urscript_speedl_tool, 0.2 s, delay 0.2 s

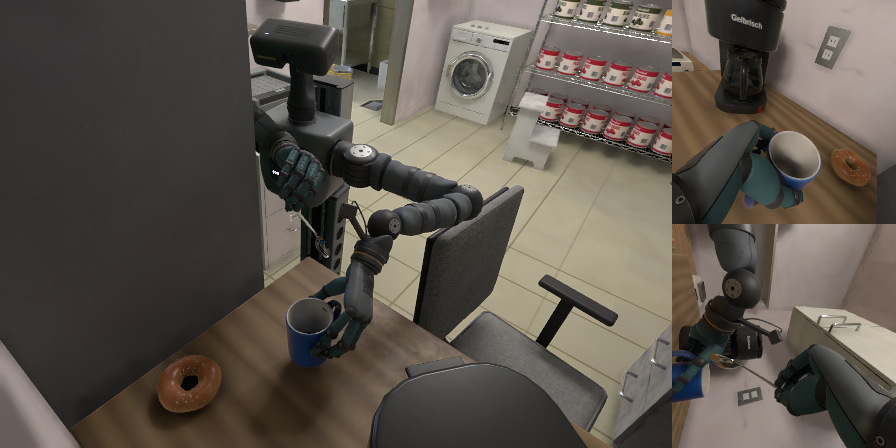R -49 387 558, -22 26 -94, 73 -60 -34, 0, tips 15 40 124, 21 53 125, 4 54 125, -12 49 122, -28 51 109. L -4 546 423, -75 63 -23, -30 -1 95, 73, tips 14 -6 125, 21 -96 127, 4 -91 125, -13 -90 122, -28 -91 109. Camera 640, 4 61 79, 100 -7 0

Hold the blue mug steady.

speedl(in_tool([-0.049, 0.038, 0.001, 0.06, -0.24, -0.12]), a=5) # right
rq_move(255) # right
set_thumb([0.000, 0.000, 0.000]) # right
set_index([0.000, 0.000, 0.000]) # right
set_middle([0.000, 0.000, 0.000]) # right
set_ring([0.000, 0.000, 0.000]) # right
set_little([0.000, 0.000, 0.000]) # right
speedl(in_tool([0.028, 0.154, -0.085, -0.36, 0.02, 0.24]), a=5) # left
rq_move(102) # left
set_thumb([0.000, 0.000, 0.000]) # left
set_index([0.000, 0.000, 0.000]) # left
set_middle([0.000, 0.000, 0.000]) # left
set_ring([0.000, 0.000, 0.000]) # left
set_little([0.000, 0.000, 0.000]) # left
